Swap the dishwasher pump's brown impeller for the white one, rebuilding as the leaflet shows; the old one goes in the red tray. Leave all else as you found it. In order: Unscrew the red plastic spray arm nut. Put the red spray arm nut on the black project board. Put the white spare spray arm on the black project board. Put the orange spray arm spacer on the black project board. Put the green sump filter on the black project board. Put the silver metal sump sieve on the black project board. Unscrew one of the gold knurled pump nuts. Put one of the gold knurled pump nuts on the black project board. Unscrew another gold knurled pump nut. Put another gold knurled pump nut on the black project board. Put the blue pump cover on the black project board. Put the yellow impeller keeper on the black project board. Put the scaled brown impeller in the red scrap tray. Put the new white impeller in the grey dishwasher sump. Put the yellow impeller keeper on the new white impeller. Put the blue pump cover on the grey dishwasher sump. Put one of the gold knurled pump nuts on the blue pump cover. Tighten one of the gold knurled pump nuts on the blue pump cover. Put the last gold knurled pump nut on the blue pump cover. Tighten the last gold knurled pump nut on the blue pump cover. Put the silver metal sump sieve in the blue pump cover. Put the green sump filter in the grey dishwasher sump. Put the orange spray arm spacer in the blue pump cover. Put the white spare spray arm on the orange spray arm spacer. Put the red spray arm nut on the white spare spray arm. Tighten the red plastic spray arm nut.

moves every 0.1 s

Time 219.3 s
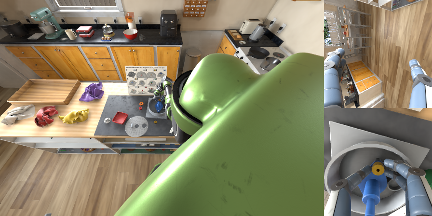C556 R492718418501600500599499517024t500479646i512521646m488520646e516645339 L362669206418557509557582494126t500575645i512426647m488426647e475660193 E446556

R500499498501575501500t500498500
R500499499501575501500m500501500
R500499499502571501500
R499498500502551501500i500501500m500502500
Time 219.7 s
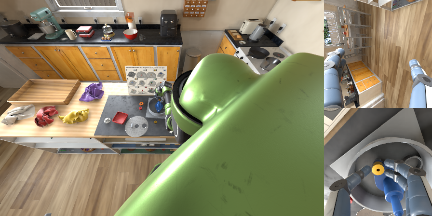C556 R492718418500600499579499439026t500477646i512521646m488521646e516653324 L362669206418557509557582494126t500575645i512426647m488426647e475660193 E446556

R499498500502528501500
hold
hold
hold
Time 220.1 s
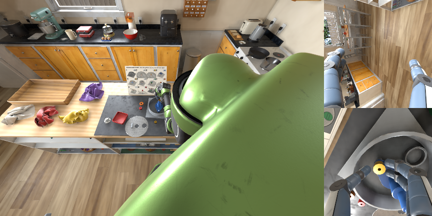C556 R491717419499600500569500427028t500477646i512522646m488522646e516655320 L362669206418557509557582494126t500575645i512426647m488426647e475660193 E446556

hold
R500499498t500505500i500495500m500496500
R500499498500498500500
R500499498500497500500t500505500
R501499499500495500500t500505500i500495500m500496500
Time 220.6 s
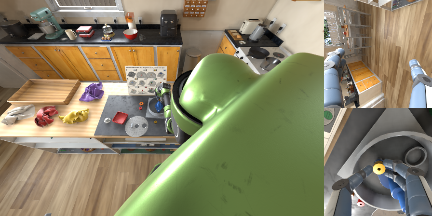C556 R491717419500600500570500428020t500482646i512518647m488519646e516655321 L362669206418557509557582494126t500575645i512426647m488426647e475660193 E446556

R501499499500495500500i500501500m500496501
R500499499500492500500t500500499i500501500
R500500498500474499500t500504498i500497499m500499499
R501500498500453499500t500507497i500494498m500497498
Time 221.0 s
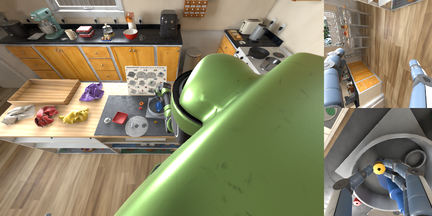C556 R491717418500600500577500437018t500483645i512518647m488517647e516654322 L362669206418557509557582494126t500575645i512426647m488426647e475660193 E446556

R500499498500437500500t500507498
R500499498500429501500t500508498
R501499498500427501500i500496499m500497499
R501499498499426501500t500509497i500495498m500496498
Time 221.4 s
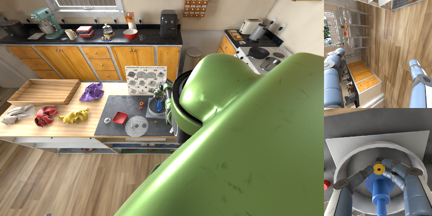C556 R491718418501600501600499506015t500484645i512516646m488516646e516648334 L362669206418557509557582494126t500575645i512426647m488426647e475660193 E446556

R501499498499426501500i500494498m500495498
R501498498499429501500t500510496
R501498498499449501500
R501498499499471500500
